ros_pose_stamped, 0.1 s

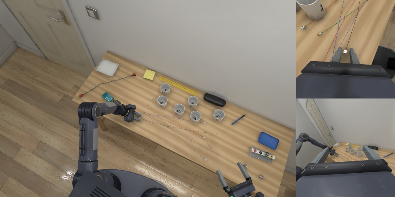R 299 -428 404, 79 61 -7, 57 -78 -26, 110. L 549 115 21, 14 -61 -78, -98 -22 0, 26. Camera 60 -153 1502, 39 15 -91, 29 -96 -4
right_pose: {position: {x: 0.2987, y: -0.4281, z: 0.4039}, orientation: {x: -0.718, y: -0.141, z: -0.611, w: 0.303}}
right_gripper: {position: 0.1100}
left_pose: {position: {x: 0.5485, y: 0.1153, z: 0.0209}, orientation: {x: 0.737, y: -0.590, z: 0.258, w: 0.207}}
left_gripper: {position: 0.0256}

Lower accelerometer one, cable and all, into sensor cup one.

right_pose: {position: {x: 0.2984, y: -0.4279, z: 0.4041}, orientation: {x: -0.717, y: -0.142, z: -0.611, w: 0.303}}
left_pose: {position: {x: 0.5492, y: 0.1137, z: 0.0183}, orientation: {x: 0.736, y: -0.594, z: 0.253, w: 0.204}}
